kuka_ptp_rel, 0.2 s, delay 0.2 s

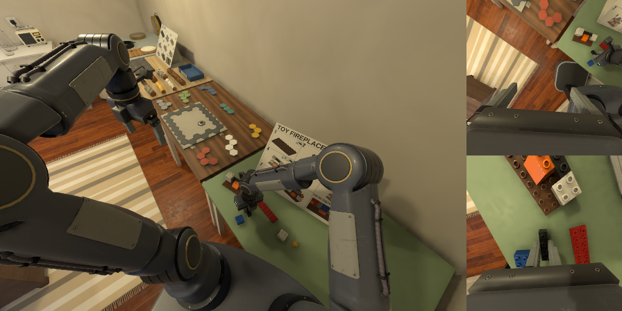R joints -33 68 13 95 -45 40 32, 360 115 20, 0 0 -100, 74 -67 0, 14. L joints 25 -10 -1 91 -18 90 -28, 285 439 401, 0 0 -100, 0 -100 0, 110. Torso joints 554. Base. Camera 42 35 763, 59 27 -76, 42 -91 0

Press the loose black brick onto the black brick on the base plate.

R: PTP_REL {A1 0.37, A2 -1.44, A3 1.53, A4 -1.52, A5 0.82, A6 2.87, A7 -3.01}
R: GRIP(0.4)
